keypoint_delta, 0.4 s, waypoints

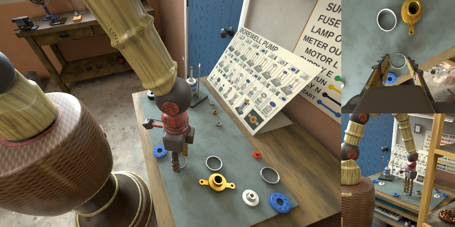R -10 503 269, 1 100 0, -25 0 -97, 52. Base. Camera 555, -5 72 69, 100 8 0

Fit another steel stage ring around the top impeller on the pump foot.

R520389608499500496502500505
